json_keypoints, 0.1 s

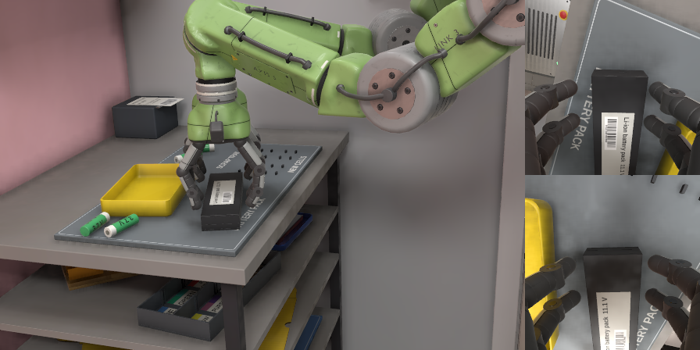R 458 -91 49, 0 0 -100, -97 -23 0, 66, tips 18 -41 147, 18 41 146, -18 41 146, -18 -41 147. L 417 52 56, 0 0 -100, 97 23 0, 66, tips 18 41 147, 18 -41 147, -18 -41 147, -18 41 147. Base. Camera 117 1002 425, 23 -92 -32, -97 -23 -5
{"right": {"points": [458.0, -90.6, 168.7, 499.6, -80.7, 48.6, 415.9, -100.4, 48.8], "thumb": [18.4, -41.1, 146.6], "index": [18.4, 40.9, 146.4], "middle": [-18.4, 40.9, 146.4], "ring": [-18.4, -41.0, 146.5]}, "left": {"points": [416.7, 51.1, 175.8, 458.8, 61.4, 55.9, 375.1, 41.7, 55.6], "thumb": [18.4, 41.4, 146.8], "index": [18.4, -40.6, 146.7], "middle": [-18.4, -40.6, 146.7], "ring": [-18.4, 40.6, 146.7]}, "base": [0.0, 0.0, 0.000]}

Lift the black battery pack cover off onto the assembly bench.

{"right": {"points": [457.6, -90.7, 156.7, 499.9, -80.7, 36.8, 415.7, -100.5, 36.6], "thumb": [18.4, -40.2, 146.4], "index": [18.4, 40.6, 146.8], "middle": [-18.4, 40.6, 146.8], "ring": [-18.4, -41.6, 146.4]}, "left": {"points": [416.5, 51.4, 175.9, 458.8, 61.6, 56.0, 374.7, 41.8, 55.8], "thumb": [18.4, 41.2, 146.9], "index": [18.4, -41.3, 146.9], "middle": [-18.4, -41.3, 146.9], "ring": [-18.4, 41.3, 146.9]}, "base": [0.1, 0.0, 0.000]}
